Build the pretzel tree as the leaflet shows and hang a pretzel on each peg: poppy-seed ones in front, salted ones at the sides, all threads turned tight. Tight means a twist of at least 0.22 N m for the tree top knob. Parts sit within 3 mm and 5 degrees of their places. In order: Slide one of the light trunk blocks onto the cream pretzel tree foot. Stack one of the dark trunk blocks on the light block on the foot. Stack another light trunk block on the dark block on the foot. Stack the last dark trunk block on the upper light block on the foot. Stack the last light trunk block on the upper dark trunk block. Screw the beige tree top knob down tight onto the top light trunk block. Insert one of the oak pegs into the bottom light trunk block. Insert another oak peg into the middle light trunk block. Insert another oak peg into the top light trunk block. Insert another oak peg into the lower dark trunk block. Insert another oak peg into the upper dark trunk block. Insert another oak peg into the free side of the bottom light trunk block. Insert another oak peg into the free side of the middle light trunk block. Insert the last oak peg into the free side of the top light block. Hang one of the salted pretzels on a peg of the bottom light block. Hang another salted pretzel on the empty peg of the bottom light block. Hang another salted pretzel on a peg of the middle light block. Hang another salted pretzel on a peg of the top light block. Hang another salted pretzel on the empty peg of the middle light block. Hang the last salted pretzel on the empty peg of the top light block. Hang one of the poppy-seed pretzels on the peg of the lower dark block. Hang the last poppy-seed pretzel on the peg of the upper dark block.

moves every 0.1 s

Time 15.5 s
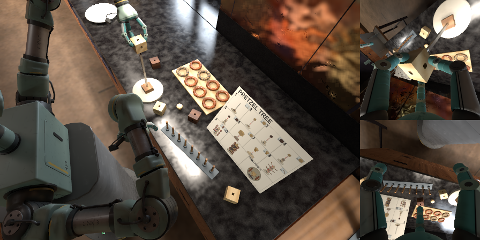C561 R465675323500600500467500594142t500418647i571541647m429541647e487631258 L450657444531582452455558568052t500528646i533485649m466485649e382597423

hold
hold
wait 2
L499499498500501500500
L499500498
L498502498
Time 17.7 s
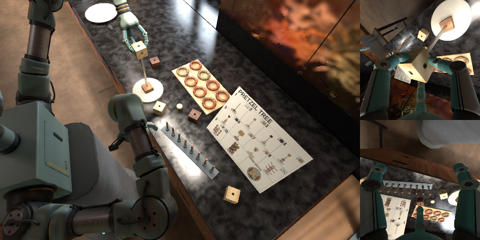C561 R465675323500600500467500594142t500418647i571541647m429541647e487631258 L450666444531581451457558569052t500528646i533485649m466485649e382599425

L499502498
L498502498
hold
hold
L499498498
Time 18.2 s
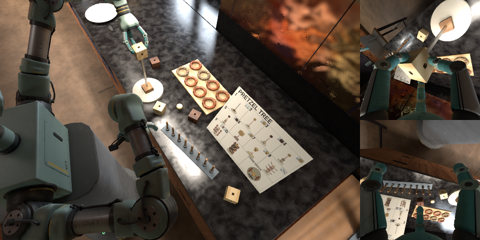C561 R465675323500600500467500594142t500418647i571541647m429541647e487631258 L450668444531581451457558569052t500528646i533485649m466485649e382600426

hold
hold
L499506498
L499515498
L499527498
L499533498
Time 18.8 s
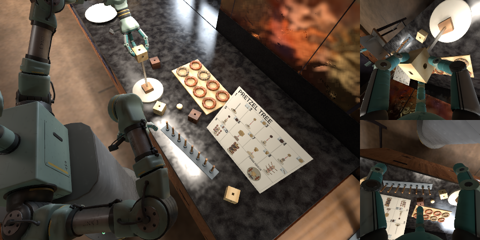C561 R465675323500600500467500594142t500418647i571541647m429541647e487631258 L450673444531581451457558569052t500528646i533485649m466485649e382601427

L499537498
L499538498
L499538498
L499538498
L499539498
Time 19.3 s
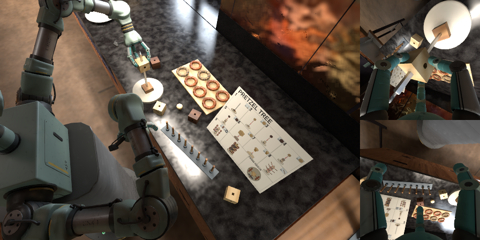C561 R465675323500600500467500594142t500418647i571541647m429541647e487631258 L450691444531581451457558569052t500528646i533485649m466485649e385609431

L499539498
L499539498
L498539498
L498539498
L499538498
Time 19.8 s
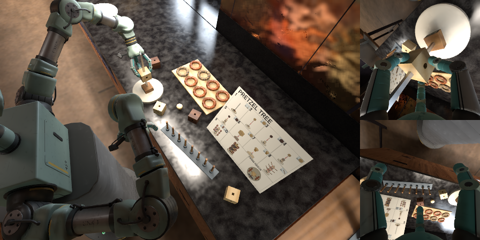C561 R465675323500600500467500594142t500418647i571541647m429541647e487631258 L450710444531581451457558569052t500528646i533485649m466485649e389619436

L499536499
L499533498
L499527498e515521502
L499520498e514516500
L499512499
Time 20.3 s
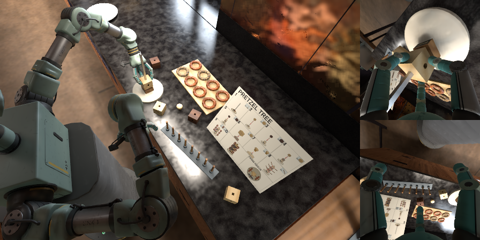C561 R465675323500600500467500594142t500418647i571541647m429541647e487631258 L450725444531581450457558569052t500528646i533486649m466485649e394628438

L499506498
hold
hold
L499498499
hold
hold
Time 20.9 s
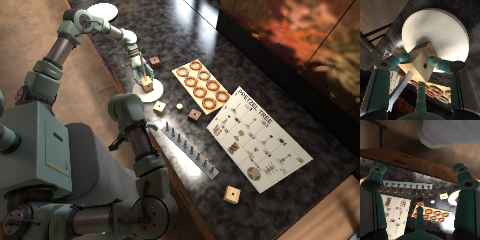C561 R465675323500600500467500594142t500418647i571541647m429541647e487631258 L450728444531581451457558569052t500528646i533485649m466485649e394630438

L499498498
hold
hold
Li517490500m483490500
Li519489500m481489500
Li520489500m480489500
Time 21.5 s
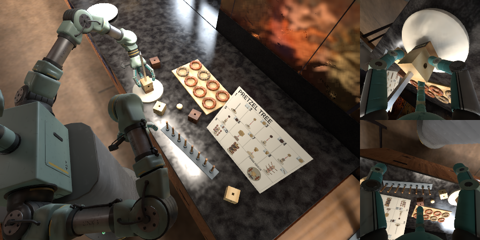C561 R465675323500600500467500594142t500418647i571541647m429541647e487631258 L450728444531581451457558569073t500528646i547477650m452477650e394630438

Li510493498m491493498
Li500497497m502498497
Li496499498m504499498
Li496500498m505500498
Li498500499
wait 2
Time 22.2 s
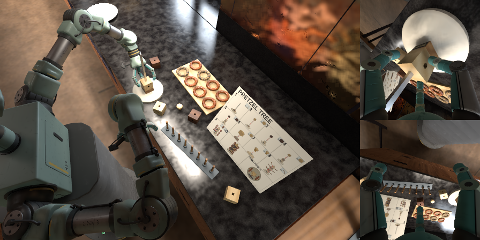C561 R465675323500600500467500594142t500418647i571541647m429541647e487631258 L450728444531581451457558569075t500528646i547473646m453473647e394630438

L498494500
L496490503
L494484506
L493481508
L492477510
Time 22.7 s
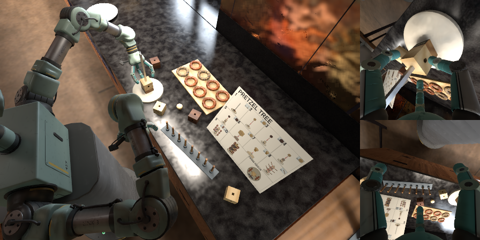C561 R465675323500600500467500594142t500418647i571541647m429541647e487631258 L448722447531581451457558569075t500528646i547473646m453473647e392627438

L492474512
L493474516500497499500
L494477519500493498500
L496482523500488497500
L498486525500484496500
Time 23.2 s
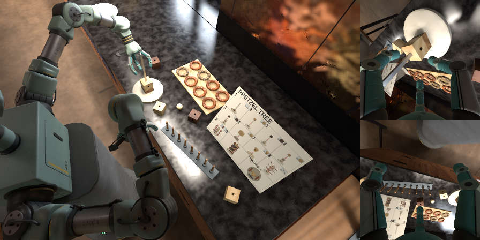C561 R465675323500600500467500594142t500418647i571541647m429541647e487631258 L446713456538580454452560564075t500528646i547473646m453473647e386624438

L500492526499482495500
L502495524499481495500
L502498520499483495500
L502498515499487496500
L501499508500492497500
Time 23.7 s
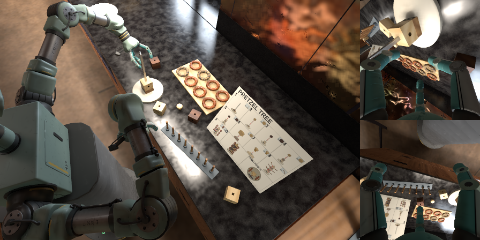C561 R465675323500600500467500594142t500418647i571541647m429541647e487631258 L447711467554576465442564549075t500528646i547473646m453473647e380626441

hold
hold
L499498498
hold
B501501500
B506505499
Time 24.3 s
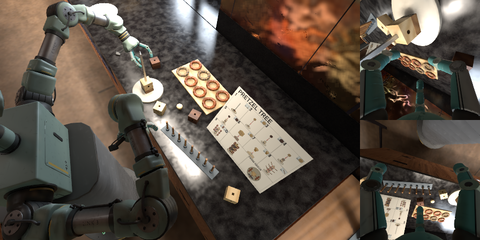C561 R465675323500600500467500594142t500418647i571541647m429541647e487631258 L447711467556576466441565549075t500528646i547473646m453473647e379626441

B516512498
B528521497
B538528497
B545533496
B547535496
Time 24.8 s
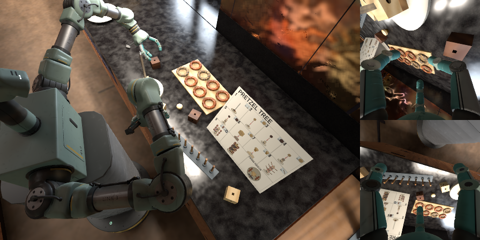C561 R478676340500600500468500595142t500418647i571541647m429541647e497631273 L462712485555576465442565549075t500528646i547473646m453473647e392627456

B544533496
B538528496
B529522497
B518514498
hold
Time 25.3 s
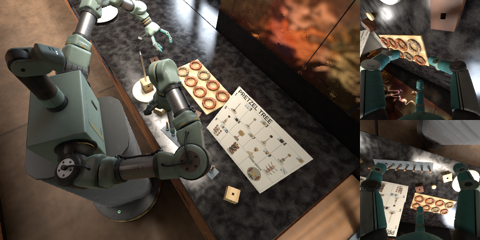C561 R489675356500600500469500595142t500418647i571541647m429541647e509631288 L474712500555576465442565550075t500528646i547473646m453473647e404625474

hold
hold
hold
hold
hold
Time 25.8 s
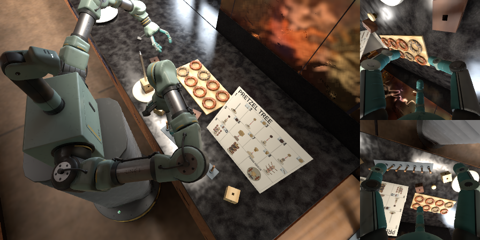C561 R488675355500600500469500595142t500418647i571541647m429541647e509631289 L474712499555576465442565550075t500528646i547473646m453473647e405626475

hold
hold
hold
hold
hold
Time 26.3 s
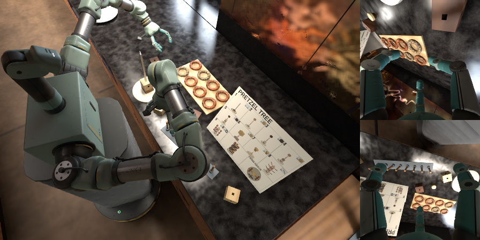C561 R488675355500600500469500595142t500418647i571541647m429541647e509631289 L474711499555576465442565550075t500528646i547473646m453473647e405626475

L492503502500497501500
L483508506499493501500
L472514510499488501500
L465517512499485501500
L457521515498482502500
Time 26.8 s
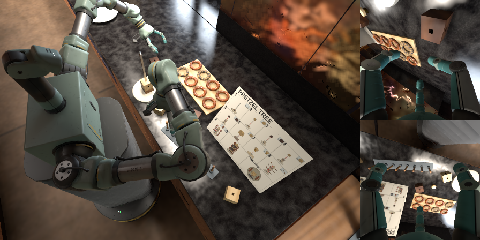C561 R488675355500600500469500595142t500418647i571541647m429541647e509631289 L464717504558576472434564539075t500528646i547473646m453473647e398626476

L453523517498480502500
L454523517497480502500
L460521515498482501500
L468516512498486500500
L476512508499489500500
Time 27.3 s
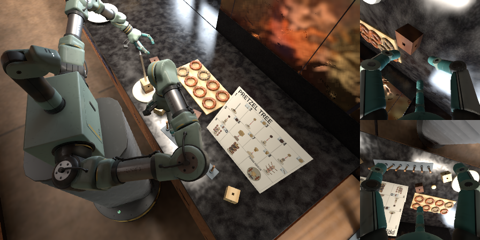C561 R488675355500600500469500595142t500418647i571541647m429541647e509631289 L446728512563576486426565517075t500528646i547473646m453473647e384630478

L486506504
hold
hold
L499498498
hold
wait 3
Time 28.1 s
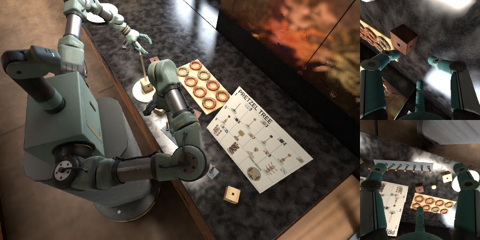C561 R488675355500600500469500595142t500418647i571541647m429541647e509631289 L444729513563577488425564514075t500528646i547473646m453473647e382631478

hold
L499497499
hold
L499497499
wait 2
L500496492500496501500
L502494486500491502500
L503491478500485504500
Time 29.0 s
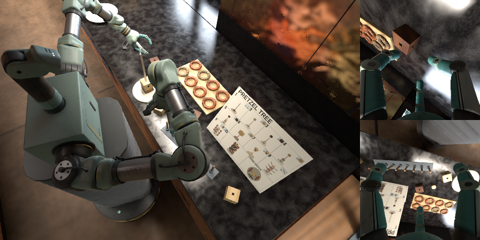C561 R488675355500600500469500595142t500418647i571541647m429541647e509631289 L444728511563578493423563509075t500528646i547473646m453473647e381629477

L503490473500482504500
L504489466499477504500
L504489463499474504500
L504490464500475504500
L503493468500478503500
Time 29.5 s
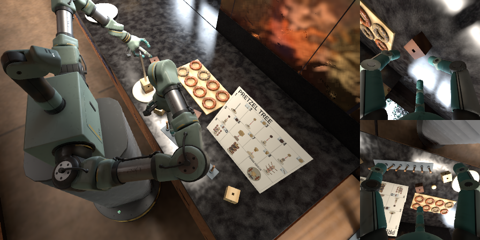C561 R488675355500600500469500595142t500418647i571541647m429541647e509631289 L447724496557581514421558480075t500528646i547473646m453473647e372621473

L503496474500482502500
L503498480500486501500
L502499488500491501500
hold
hold
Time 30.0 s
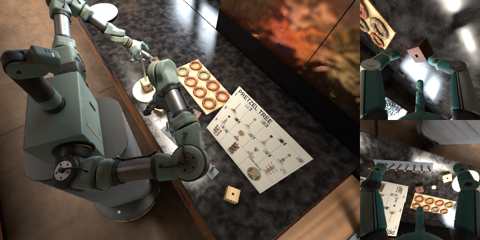C561 R488675355500600500469500595142t500418647i571541647m429541647e509631289 L448724490552582523425557466075t500528646i547473646m453473647e364629474

hold
hold
hold
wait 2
L501503499
L502509500501500500500
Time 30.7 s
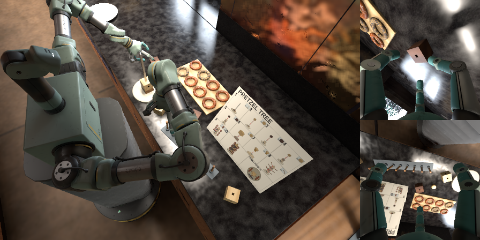C561 R488675355500600500469500595142t500418647i571541647m429541647e509631289 L448724491552582523425557467075t500528646i547473646m453473647e364629474

L503516501
L504520502
L505521502
L506520502
L506517502
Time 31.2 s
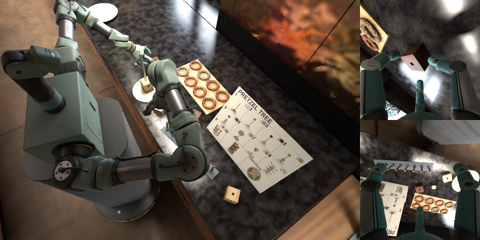C561 R488675355500600500469500595142t500418647i571541647m429541647e509631289 L451734492552582523425557467075t500528646i547473646m453473647e365640478

L506514501
L506511501
L505510501
L504507501
L503505500
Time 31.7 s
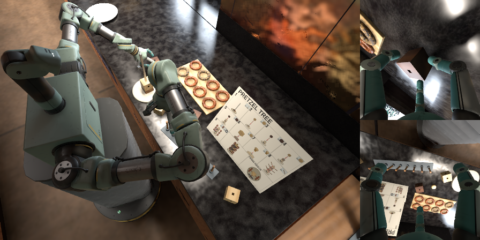C561 R488675355500600500469500595142t500418647i571541647m429541647e509631289 L454740493552582523425557467075t500528646i547473646m453473647e365650479

L501502500
L500500499
hold
hold
hold
Li485508500m515509500
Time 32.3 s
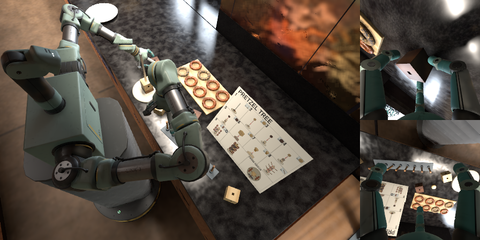C561 R488675355500600500469500595142t500418647i571541647m429541647e509631289 L455740494552582523425557467075t500528646i547473646m453473647e365652479

Li487507501m513508501
Li487507501m513507501
Li488507500m512507500
Li488507500m513507500
Li487507500m513507499
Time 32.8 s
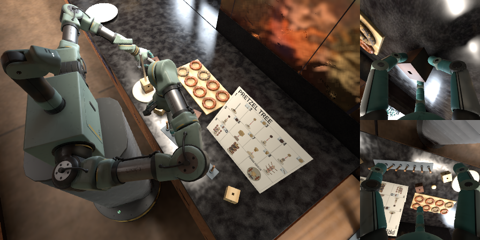C561 R488675355500600500469500595142t500418647i571541647m429541647e509631289 L455740494552582524425557467054t500528646i534482649m467483649e365652479

Li486506499m514506498
hold
L497500498500500500500i486504497
Lm514504497
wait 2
L498496498
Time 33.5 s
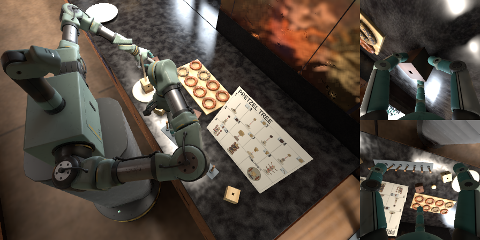C561 R488675355500600500469500595142t500418647i571541647m429541647e509631289 L455740494553582524425558467053t500528646i533483650m466483649e365651479

L497491499
L496485500
L493479502
L486474506
L479471511
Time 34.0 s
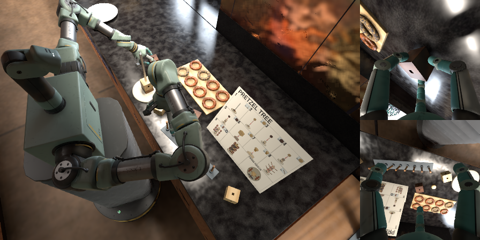C561 R488675355500600500469500595142t500418647i571541647m429541647e509631289 L452734495552582523425557467052t500528646i534484649m467485649e366642478

L469470517
L461471522
L454472527
L451474530
L454477528
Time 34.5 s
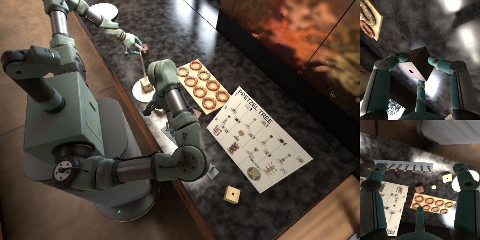C561 R488675355500600500469500595142t500418647i571541647m429541647e509631289 L435722506553582523425558467052t500528646i534484649m467485649e364619470

L460480524
L469484517
L477488513
L486493506
L493496502
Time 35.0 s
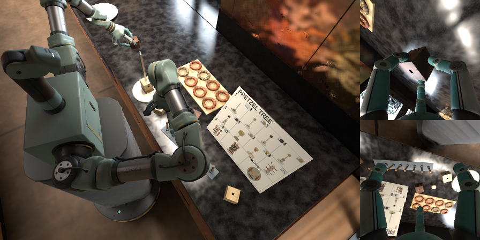C561 R488675355500600500469500595142t500418647i571541647m429541647e509631289 L422715514553582523425558467052t500528646i534484649m467485649e367610466

hold
hold
hold
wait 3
L500499498
hold
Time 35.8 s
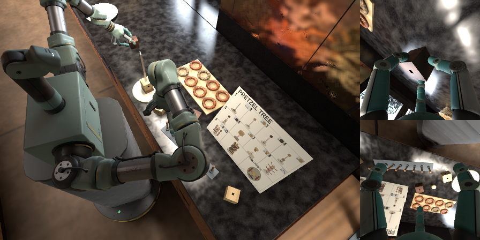C561 R488675355500600500469500595142t500418647i571541647m429541647e509631289 L421715514552582523425557467052t500528646i534484649m467485649e367609466

hold
hold
hold
B497495499
B493486497
B487475496
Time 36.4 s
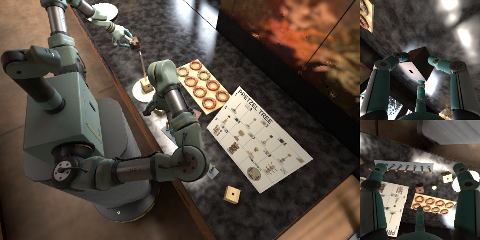C561 R488676354500600499469501595142t500418647i571541647m429541647e508631286 L422717513552582523425557467052t500528646i534484649m467485649e367610464

L498494493 B481465494
B476455492
B473448491
B470443490
B468441489
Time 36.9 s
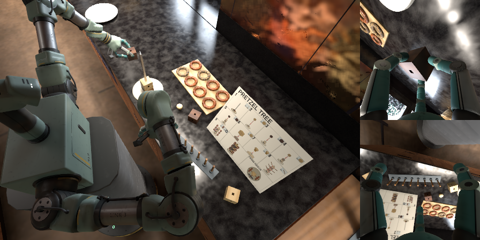C561 R484675323500600500472500596142t500418647i571541647m429541647e502631256 L422715484553582522424558470052t500528646i534484649m467485649e365609438

B467440489
B468440490
B470442490
B472447490
L500498499 B475454491
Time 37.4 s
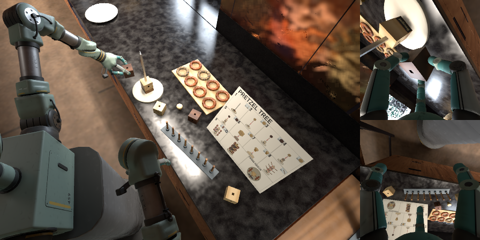C561 R477675286500600500475500597142t500418647i571541647m429541647e493631220 L421715450554582520423558472052t500528646i534484649m467485649e364610406

B479462493
B485471495
B490482497
B496492499
hold
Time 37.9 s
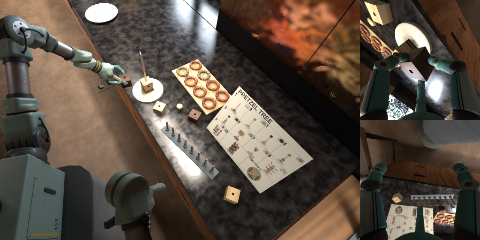C561 R474675269500600500477500597142t500418647i571541647m429541647e489631204 L420715434554582519423558474052t500528646i534484649m467485649e362610392

hold
hold
hold
hold
hold
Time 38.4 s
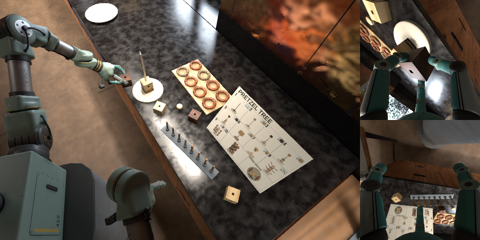C561 R474675271500600500477500597142t500418647i571541647m429541647e489631203 L421716435554582519423557474052t500528646i534484649m467485649e362610392

hold
hold
hold
hold
hold
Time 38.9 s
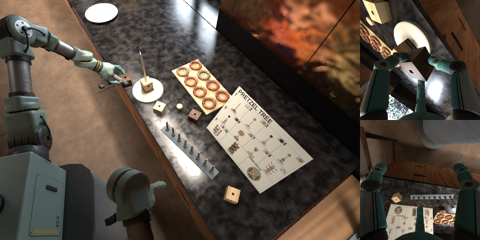C561 R474675271500600500477500597142t500418647i571541647m429541647e489631204 L421716435554582519423557473052t500528646i534484649m467485649e362610392

L505492491500496500500
L511487485500492500500
L520481477500488500500
L525478471500485500500
L533473464500481500500e485503499
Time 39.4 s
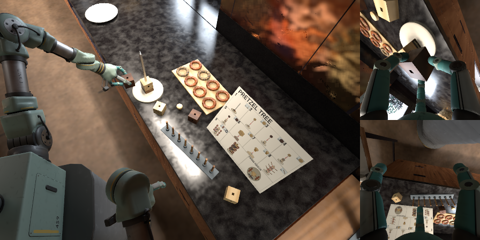C561 R474675270500600500477500597142t500418647i571541647m429541647e489631203 L427710429551582526427557463052t500528646i534484649m466485649e358608390

L537468459500477500500e498504502
L541464456500475500500e518499503
L542463455500474500500e538491501
L542463455500474500500e555482495
L543462456501474500500
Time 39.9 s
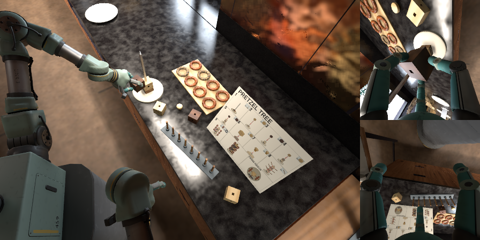C561 R474675271500600500477500597142t500418647i571541647m429541647e489631203 L445696411537582543446557438052t500528646i534484649m467485649e367605389

L541462461500474499500
L538462469500476499500e559480479
L532461484500477499500e542492487
L525461500500479499500e530501495
L517460519499481499500e518506501
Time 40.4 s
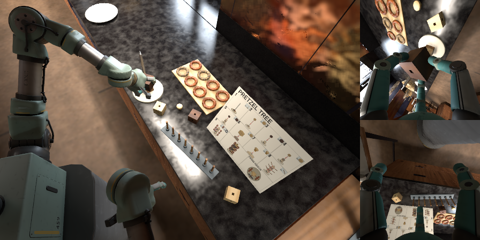C561 R474675270500600500477500597142t500418647i571541647m429541647e489631204 L462679400518582555473557423052t500528646i534484649m467485649e390597382

L512459534500482499500e513503500
L507459546500483500500e511500497
L505459552501483500500e514499495
L503459553501484500500e517504498
L501462551501483500500e522506498
